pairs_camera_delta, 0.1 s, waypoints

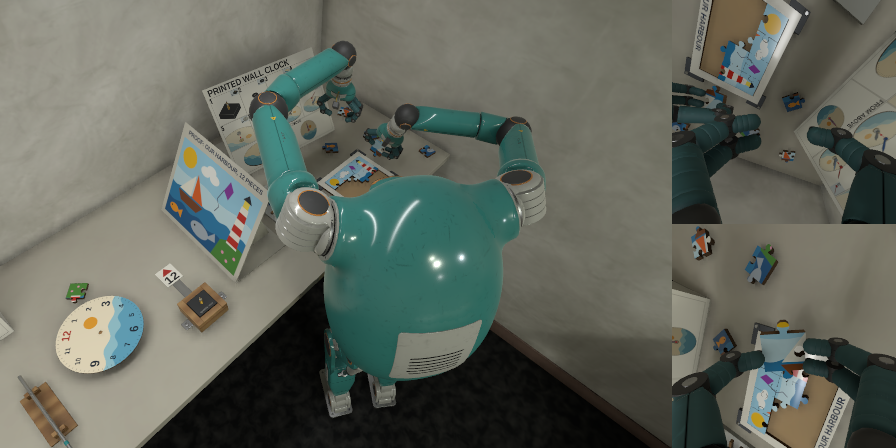R 144 -259 1469, -26 22 94, 83 55 10, 37, tips 0 -28 130, 12 26 131, -12 26 131. L 9 -341 1375, -5 51 86, -96 -25 9, 45, tips 0 32 130, 12 -31 131, -12 -31 131. Base. Camera 1077, 7 -60 -80

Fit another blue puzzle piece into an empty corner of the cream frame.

R: position x=-56 y=+56 z=-45 rotation rx=+3.0 ry=-11.5 rz=-34.8 grip=-15 thumb thumb_x=+0 thumb_y=+4 thumb_z=-2 index index_x=+0 index_y=-5 index_z=-1 middle middle_x=+0 middle_y=-5 middle_z=-1 | L: position x=-101 y=-45 z=-54 rotation rx=+8.1 ry=-15.1 rz=-25.5 grip=+1 thumb thumb_x=+0 thumb_y=+0 thumb_z=+0 index index_x=+0 index_y=+0 index_z=+0 middle middle_x=+0 middle_y=+0 middle_z=+0 | base forward=+0 left=-1 turn_left=+0.0
